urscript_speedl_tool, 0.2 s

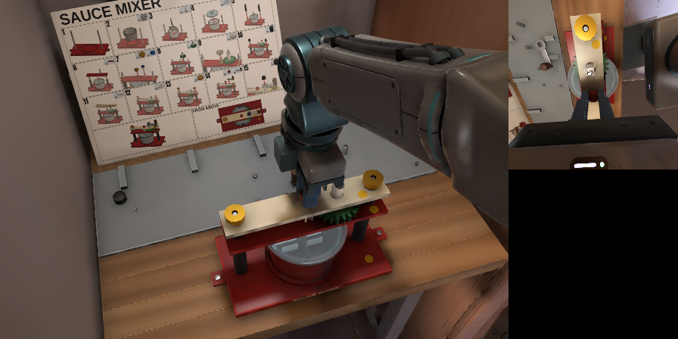R 56 533 395, -1 100 0, 27 0 -96, 17. Camera 1599, -3 77 64, 100 4 0

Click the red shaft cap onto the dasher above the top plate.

speedl(in_tool([0.002, 0.000, 0.034, 0.00, 0.00, 0.00]), a=5)
rq_move(255)
